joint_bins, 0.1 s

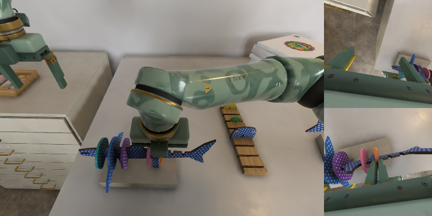R joints 100 12 -87 118 -137 117 68, 368 3 140, 18 -1 -98, -3 -100 0, 5. L joints 121 54 -99 91 147 -124 81, 504 327 249, 0 0 -100, 0 -100 0, 110. Torso joints 315. Base. Head 0 43. Camera 157 0 486, 73 0 -69, 0 -100 0

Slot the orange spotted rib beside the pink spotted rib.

128 128 128 129 128 128 128 47 128 128 128 128 128 128 128 255 128 128 128 128 128 128
